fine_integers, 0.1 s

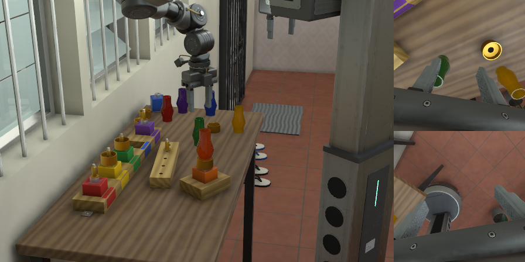R 515 -367 1057, 0 0 -100, 0 -100 0, 110. L 397 152 912, -1 0 -100, -6 -100 0, 60. Base. Camera -908 1288 1511, 70 -61 -37, -65 -76 -1
51535,-36688,105717,31413,-4,-8,11000,39706,15222,91225,31393,-906,-92,5976,0,0,0

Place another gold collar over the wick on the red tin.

51521,-36676,105730,31418,-3,-8,11000,40732,10395,88712,31368,-1591,-95,5976,2,1,-2
